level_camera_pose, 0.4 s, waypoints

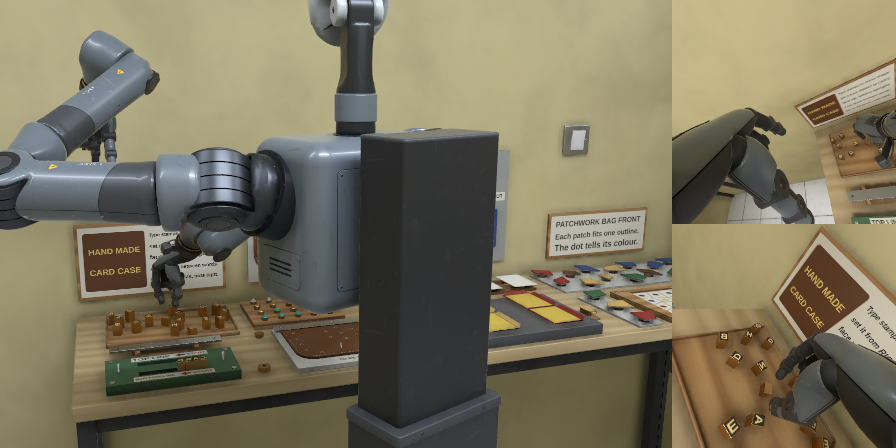R -380 506 1565, 0 100 2, -74 -1 67, 12, tips 17 26 123, 25 67 125, 6 43 75, -13 41 66. L -455 164 1371, 0 100 0, 62 0 -78, 71, tips 17 13 122, 29 -105 124, 6 -44 75, -13 -40 67. Base. Camera 578, 0 21 98, 100 0 0
R405627641500600502426499567012t500500500i500500500m500500500r500500500 L386541593500600500562500422071t500500500i500500500m500500500r500500500 B500500500

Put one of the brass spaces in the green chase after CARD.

R403630646499600501424499565012i500499500m500500499
